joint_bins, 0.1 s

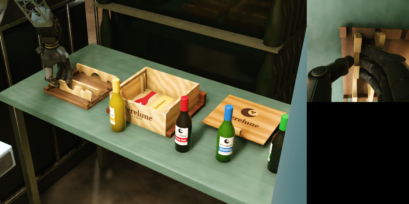R joints -13 45 6 94 -12 37 31, 768 216 952, 9 -2 -100, 99 -8 9, 9, tips 0 -20 177, 30 12 178, 0 12 179, -30 12 179. Torso joints 586. Base. Camera -517 -1005 1943, 73 42 -54, 49 -87 0

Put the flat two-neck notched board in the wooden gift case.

128 126 128 128 128 130 128 0 128 133 126 128 128 127 128 125 127 128 125 127 128 128 128 128
